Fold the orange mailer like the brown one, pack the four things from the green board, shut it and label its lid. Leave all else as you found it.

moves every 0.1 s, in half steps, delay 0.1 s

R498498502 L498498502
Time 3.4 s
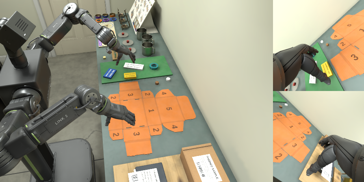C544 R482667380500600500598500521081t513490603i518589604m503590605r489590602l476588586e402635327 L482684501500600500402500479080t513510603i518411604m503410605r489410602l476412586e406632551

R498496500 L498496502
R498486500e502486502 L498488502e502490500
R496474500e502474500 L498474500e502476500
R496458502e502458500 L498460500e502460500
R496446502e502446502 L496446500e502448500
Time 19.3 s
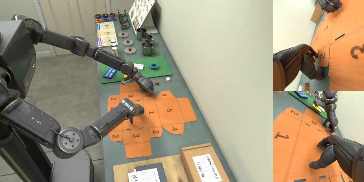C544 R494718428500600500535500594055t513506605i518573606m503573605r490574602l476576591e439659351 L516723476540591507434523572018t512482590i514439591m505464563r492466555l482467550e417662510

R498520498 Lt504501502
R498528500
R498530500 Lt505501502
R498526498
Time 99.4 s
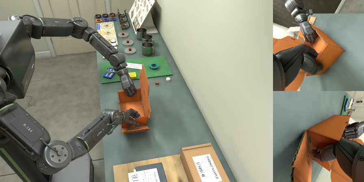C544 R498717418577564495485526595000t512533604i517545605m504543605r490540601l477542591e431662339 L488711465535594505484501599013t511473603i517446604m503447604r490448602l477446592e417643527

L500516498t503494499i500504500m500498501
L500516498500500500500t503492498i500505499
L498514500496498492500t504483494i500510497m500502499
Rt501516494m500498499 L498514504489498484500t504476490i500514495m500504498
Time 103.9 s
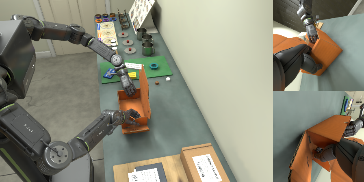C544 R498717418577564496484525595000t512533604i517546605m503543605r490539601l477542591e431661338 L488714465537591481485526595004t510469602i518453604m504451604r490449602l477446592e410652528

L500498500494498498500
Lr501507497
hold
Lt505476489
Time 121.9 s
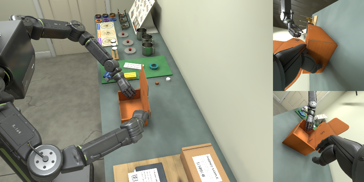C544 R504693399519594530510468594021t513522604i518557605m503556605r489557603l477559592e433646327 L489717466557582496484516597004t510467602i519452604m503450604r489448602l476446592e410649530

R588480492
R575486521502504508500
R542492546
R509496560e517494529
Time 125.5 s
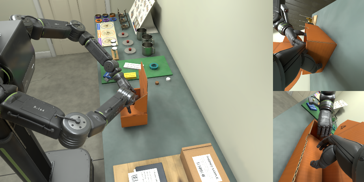C544 R490712438510599499512500599046t512510604i518568605m504568605r489569602l477571592e448645355 L489717466558581496484516597003t510467602i517452604m503450604r490449602l476448592e410649530

R500546500 Lt502492498i500504499m500502500r500501500l500501500
R500536498e496512510 L498516496t500501500i500499500m500499500r500499500l500499500
R500532498 Lt500501500r500498500l500499500
R502532500 L498514502t501501500i500497500m500498500r500498500l500498500
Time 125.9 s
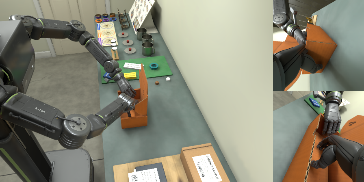C544 R490719438510599499512500599045t512511604i518569605m504568605r489569602l477571592e446650357 L489717465558581497484515597007t509470603i517451604m503450605r490448602l476447592e411648530

L496512502t501500499i500497500m500497500r500497500l500497500
R502526500 L496510502t501504500i500495500m500495500r500496500l500495500
Rt501500501 Lt503506501i500496501l501496500
Rt501501501 Lt503507502i500496501m500497501
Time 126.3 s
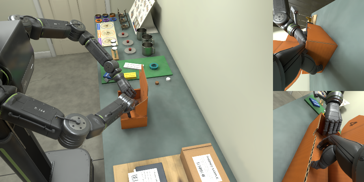C544 R490720438511599500512499599046t512509604i517568605m504568605r489569602l477571592e446650358 L489717465558582497483515597014t510473603i517447604m503446604r490445602l476443592e412648529

Ri500501501 Lt502504501
Li501498500
Ri500502501 Lm500499500
Lt501500500
Rt501502500 L496506502
Rt502502500i500503501 L488486503494502502500
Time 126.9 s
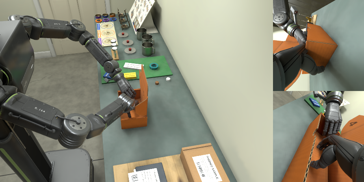C544 R490720438511599500512499599046t512509605i517567605m504568605r489569602l477571592e446650358 L489717465558582497483515597022t512478604i518444605m503443605r490443602l477442592e412648529

L482458501490500508500
L476434501485498513500e492448534
Rt501503501i500504501 L474418495483496517500e494438534
Rt501505501i500506501 L474414495485496519500
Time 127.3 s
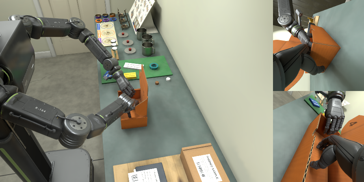C544 R490720438511599500512499599047t513508604i518566605m504568605r489569602l477571592e446650358 L487712466555583495482518597022t513478604i518443605m503443605r490443602l477442592e411644532

L478416501485494521500
Rt501506500i500507501 L497432526483492525500
R500528496i500507501 L519448559479488529500
Rt501506500i500508501 L534460585475488531500
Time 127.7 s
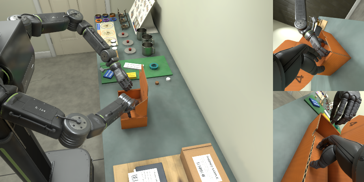C544 R490720438511599500512499599046t513508605i518566605m504568605r489569602l477571592e446650358 L483699466547588489477524594022t513478604i518443605m503443605r490443602l477442592e409635537

Ri500508500 L543464598473486533500
L545466602473486533500
Rt501506500 L549468600474486533500
Ri500508500 L562470587477488529500e531498479
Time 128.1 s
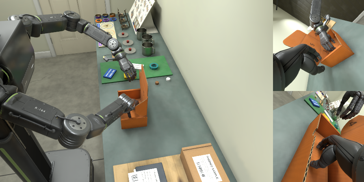C544 R490720438511599500512499599046t513509605i518567605m504568605r489569602l477571592e446650358 L488694480532593481466530589022t513478604i518443605m503443605r490443602l477442592e405638539

L577476569483490523500e554498461
Rt501506499i500509500 L586480536e568496449
L582486504494496506500
L559494469
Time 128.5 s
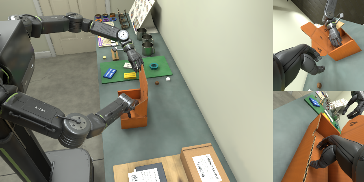C544 R490720438511599499512499599046t512509605i518567605m504568605r489569602l477571592e446650358 L498689491520594472457534583022t513478604i518443605m503443605r490443602l477442592e411638534

L528498449
Rt501507500i499509501 L490502450
L458502466
L445504478
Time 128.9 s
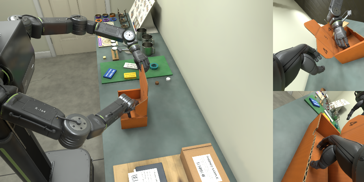C544 R490720438510599500512499599046t513510604i518568605m504568605r489569602l477571592e446650358 L504688485520594471456535583022t513478604i518443605m503443605r490443602l477442592e417639529

L445506482e462488538
Rt501506501 L453506476e469488529
L459506470i500500501
Rt502507501 L462506458500500502500
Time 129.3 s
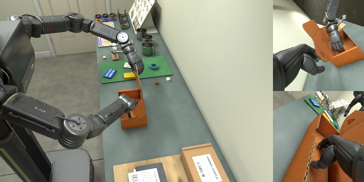C544 R490720438510599500512499599046t512509604i518568605m504568605r489569602l477571592e446650358 L496688482520594472455535583022t513478604i518444605m503443605r490443602l477442592e411637535

Ri499510500 L466506448i500498501
L473504441
Ri500511501 L483504443i500497500
Rt502507500 L492502456i500497500
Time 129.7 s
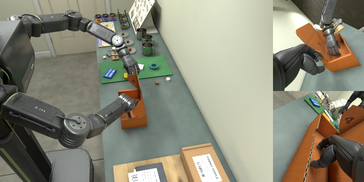C544 R490720438510599499512499599046t512510605i517567605m504568605r489569602l477571592e446650358 L490689475520594472455534582021t513478604i517445606m503443605r490443602l477442592e409636537

Rt502507499i500511500 Li501497500
Li501500500
Rt502507499i500512499 Li500501500m501498500
hold
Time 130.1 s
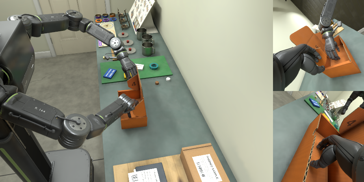C544 R490720438511599500512499599045t513510605i518568606m504568605r489569602l477571592e446650358 L488689470520594472455534582022t513478604i518442606m503445605r490443602l477442592e410636536

hold
Lm501497501
Ri499511500
L502502500t500499501i500502500m500500501r500501500l500501500
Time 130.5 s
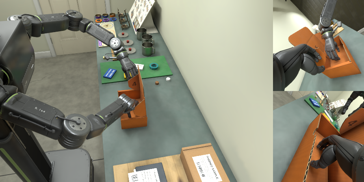C544 R490720438511599500512499599045t513510604i518569605m504568605r489569602l477571592e446650358 L488689469520594471455535582022t513478604i517443606m504444605r490443602l477442592e410636536

L478494497t500497499i500503499m500501499
L448482492t501490498i500507499m500504499r500503500l500503500
L431468487502492502500t502481494i500511497m500506498
L433458481502484504500t502481493i500510497r500503500l500503500e472422535
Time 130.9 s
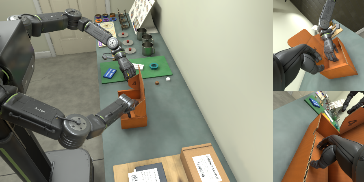C544 R490720438510599500512499599045t513510604i518569605m504568605r489569602l477571592e446650358 L484687469520594472455534582012t513472603i517448605m503447605r490445602l477443592e408635538

Rt502506500 L457454478502472508500t502481492i499510496m500506498e495400520
L485452477502464510500t501491497i500506498r500502500l500502500e514400503
L507452476501458512500t500502502i500502500m500500501e518436493
Rt502506501e496512506 L521452475501454512500t499510504i500499501m500497502r500502500l500502500e518472491
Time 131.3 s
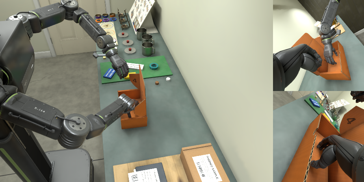C544 R490720438511599500512499599045t512511604i517569605m504568605r489569602l477571592e446650358 L477680465521595477442531576000t514459599i518453604m503453603r490448602l477446592e406622542

L529452477500450510500t499512504i500497501
L533450478502448510500t499508503i500497501m500499501r500500501
L535448480502448510500t500501501i500499500r500501500l500501500
Ri500508500 L535448478502448510500t500502501i500499501m500499501r499500500
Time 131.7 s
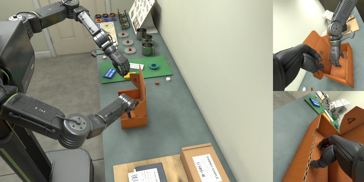C544 R490720438511599499512499599047t512510605i517571605m504568605r489569602l477571592e446650358 L480673462519597483423526559007t512470604i518450605m503450605r490449602l477448592e409619540

Rt502505500i501509500 L533450478502448510500t500499500i500501500m500501500r500502500l500501500
Rt501506499i501499500m500499500 L533450476502448510500t501492498i500504499m500502499r500502500l500502500
Rt501511499i500494500m500497500 L533452476504448510500t500499500i500502500m500502500
Rt501518497i500490499m500496499 L533452476504448510500t501495498i500503499m500502499r500502500l500502500
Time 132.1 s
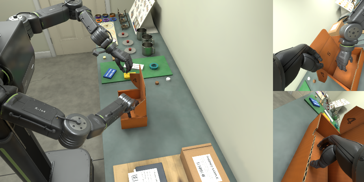C544 R490720438511599499512499599048t513510605i517573605m504568605r489569602l477571592e446650358 L485665458518598490409520536002t513466603i518452605m503451605r490451602l477449592e415619536

L531452477504450510500t499504502i500498501m500499501r500501500l500501500
R500528498498500500500t501516498i500492500 L531450477504450510500t500499500i500501500m500501500r500504500l500504500e555464437
R500526496t501510499i500493500m500501500 L535452474505450512500t501491496i500505498m500503499r500505500l500504500e555450429
Rt501504500m500502500 L543452472505450512500t500499500i500502500m500503500r500503500e556438417
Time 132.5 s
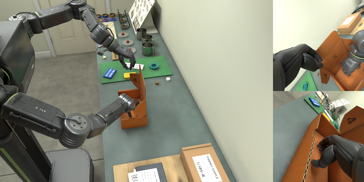C544 R490720439511599500512499599040t512515604i517571605m504564604r489569602l477571592e446650358 L489657455514599496402514510002t513467604i518453605m503452605r490454602l477452592e423615527

Rt501500501i500495501m500503501 L567464467504456510500t500500502i500503501m500504501r500503500l500503500e554432407
R500526494t501498501i500496501 L592476464504468506500i500502501m500503501e551426394
Rt501497501 L589488468502480504500t500498501i500504500m500504500e538442410
Rt501497501i500497500m500501500 L561494479t501489496i499507498m500504498r500501500
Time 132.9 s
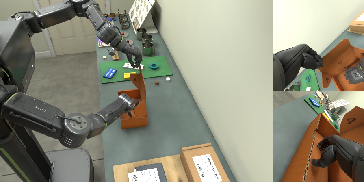C544 R490720439511599500512499599040t512516604i517570605m504567605r489569602l477571592e446650358 L499652450509600501401509488000t513466605i518455606m503457606r490457602l476456592e432605514

Rt501496501i500498500 Lt502480491i499512495m500506497
Lt502485493i499510496m500504498
L506500502500500498500t501491496i499507497m500503499
Rt501495501 Lt501498500i499504499m501501500
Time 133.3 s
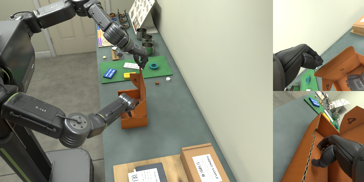C544 R490720439511599499512499599041t512516604i517570605m504568605r489569602l477571592e446650358 L504651448508600501401508485000t512461603i518457606m503459605r490458602l477456592e435601507

L504502500t501498499i500503499
L498512500
L492526498t500498499i500503499m500501500
L476530497
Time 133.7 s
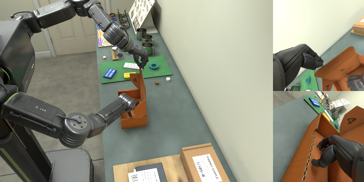C544 R490720439511599499512499599041t512516604i517570605m504568605r489569602l477571592e446650359 L504651448509600502401509485000t512465604i518458605m504459605r490458602l477456592e435601507

L462528494t500496499e494496510
L446526490e490480510
L433530489e488470509
L433544489t500497499e492470500
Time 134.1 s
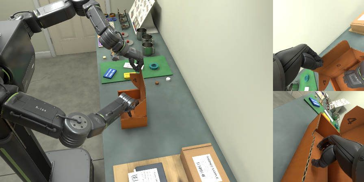C544 R490720439511599499512499599041t512516604i517570605m504568605r489569602l477571592e446650358 L498656448509600502402509486000t512465605i518458605m503459605r490458602l477456592e434601508

L440558491i500501500e498488498
L454572494e504510498
L466586496e510532496
L484590497e514544491
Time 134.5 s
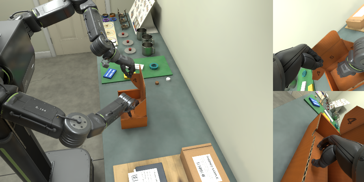C544 R490720439511599499512499599041t512516604i517570605m504568605r489569602l477571592e446650359 L489664446509600502402509485000t512465604i518457606m503459605r490458602l477456592e433598509

L502588500t500496498e514550491
L508560500e510532492
L502522500e504514496
L484486497t501495499i500503499m500501499e496490504
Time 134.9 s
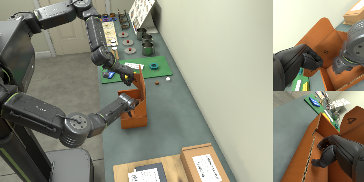C544 R490720439511599499512499599041t512516604i518570605m504568605r489569602l477571592e446650359 L488676446509600502401509486000t512464604i518457606m503459605r490458602l477456592e435605507

L462464494e491478512
L460464494e490476510
L472476495t500496499
hold
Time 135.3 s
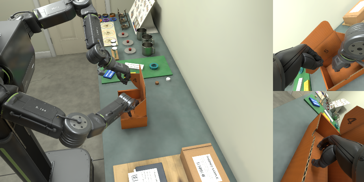C544 R490720439511599499512499599041t512516604i517570605m504568605r489569602l477571592e446650358 L483672446509600501401509486000t512464604i519457606m503459605r490458602l477456592e434603508

L498498498t500497499
Li499502499
hold
Lt500496499i499503499
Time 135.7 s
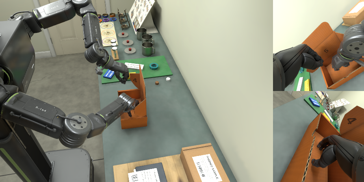C544 R490720439511599499512499599041t512516604i517570605m504568605r489569602l477571592e446650358 L482671445509600501401509485000t512464604i519457606m503459605r490458602l477456592e434602509

Lt500496498
hold
L504502500
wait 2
L502502500
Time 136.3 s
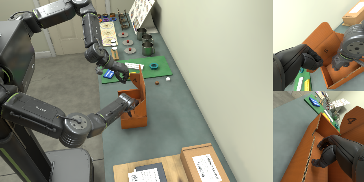C544 R490720439511599499512499599041t512516604i517570605m504568605r489569602l477571592e446650358 L482671445509600502401509486000t512464604i518457606m503459605r490458602l477456592e434602509

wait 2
L522464503
L542426506
L564394509e488450499
L576388509e490450492
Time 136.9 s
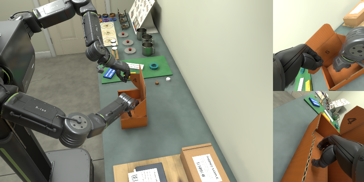C544 R490720439511599499512499599041t512516604i517570605m504568605r489569602l477571592e446650358 L484667446509600502401509485000t512464604i518457606m503459605r490458602l477456592e433600509

L595412512e499466482
L607444513e509490474
L587472512
L554488508
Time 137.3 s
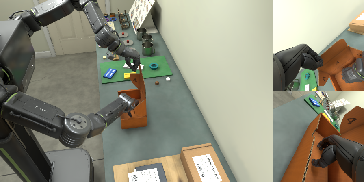C544 R490720439511599499512499599041t512516604i517570605m504568605r489569602l477571592e446650359 L497653448508600502401508485000t512464604i518457606m503459605r490458602l477456592e433594507

hold
hold
L504502500
hold
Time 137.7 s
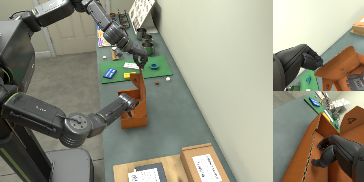C544 R490720439511599499512499599041t512516604i517570605m504568605r489569602l477571592e446650358 L504651449509600502401509486000t512464604i518457606m503459605r490458602l477456592e434595505

L502506500
L500516498
L494528498
L478530495
L460526494
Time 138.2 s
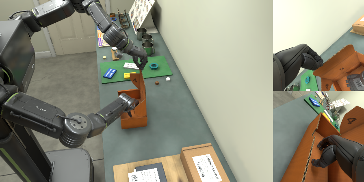C544 R490720439511599499512499599041t512516604i518570605m504568605r489569602l477571592e446650358 L503653449509600502401509485000t512464604i518457606m503459605r490458602l477456592e434596505

L442526491
L431536489m500501500r500502500l500501500e493500516
L435554489t501495499r500504500l500504500e498510510
L444574491e502518506
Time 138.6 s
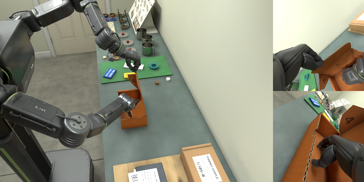C544 R490720439511599499512499599041t511516604i517570605m504568605r489569602l477571592e446650359 L494656447510599501402510485000t512465604i518459605m503461604r490459602l476456592e433596508

L460594494t501494498
L476606497t501490497i500501500m500499501
L494602498
L506588500t501491497r500496500l500496500
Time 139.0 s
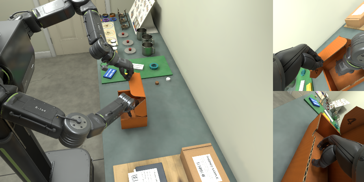C544 R490720439511599499512499599041t512516604i517570605m504568605r489569602l477571592e446650359 L488669446509600501402509485000t512464604i518459605m503460604r490462602l476460592e434600508

L508554500t501493498i499502499m500499500
L496522498t501493498i499504498m500501499
L478484497t502492497l500499500e494480506
L460464494t501494498i500502499
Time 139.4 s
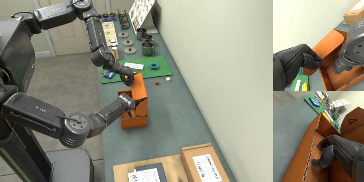C544 R490720439511599499512499599041t512516604i517570605m504568605r489569602l477571592e446650358 L488676446509600502401509486000t511464604i518459605m503460605r490458602l477456592e435606507

L462468494t501497499i501500500m500499500
hold
Lt501498499
hold
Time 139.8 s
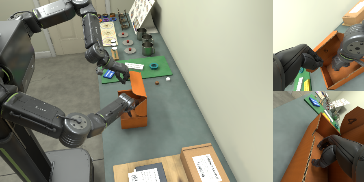C544 R490720439511599499512499599041t512516604i517570605m504568605r489569602l477571592e446650359 L482672445509600501401509486000t511465604i519459605m503458605r490458602l477456592e434602509

Lt501497499m500501500
Lt501496499
hold
hold
Lt500497499i500499500
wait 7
L491500520t501498499
